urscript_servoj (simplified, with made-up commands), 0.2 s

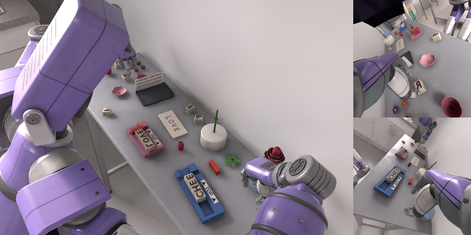R joints 116 74 -74 95 122 -83 -59, 459 -306 1012, -1 0 -100, 16 99 0, 24, tips 15 20 124, 15 75 125, 6 43 74, -10 40 66. L joints 115 64 -88 56 126 -95 -100, 494 427 928, -1 0 -100, 5 100 0, 24, tips 15 -20 124, 15 -74 125, 6 -43 74, -10 -40 66. Torso joints 385. Base. Camera 48 -531 1718, 42 56 -72, 81 -59 1
right: servoj([2.0163, 1.2962, -1.2926, 1.6631, 2.1300, -1.4492, -1.0212])
right: rq_move(191)
right: set_thumb([0.015, 0.020, 0.124])
right: set_index([0.015, 0.075, 0.125])
right: set_middle([0.006, 0.043, 0.074])
right: set_ring([-0.010, 0.040, 0.066])
left: servoj([2.0148, 1.1250, -1.5363, 0.9847, 2.1986, -1.6536, -1.7474])
left: rq_move(192)
left: set_thumb([0.015, -0.020, 0.124])
left: set_index([0.015, -0.074, 0.125])
left: set_middle([0.006, -0.043, 0.074])
left: set_ring([-0.010, -0.040, 0.066])
set_torso([0.385])
set_base([0.000, 0.000, 0.0000])

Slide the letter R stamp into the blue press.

right: set_index([0.014, 0.074, 0.125])
left: servoj([2.0113, 1.1268, -1.5363, 0.9866, 2.1983, -1.6512, -1.7505])
left: rq_move(193)
left: set_thumb([0.015, -0.021, 0.124])
left: set_index([0.015, -0.073, 0.125])
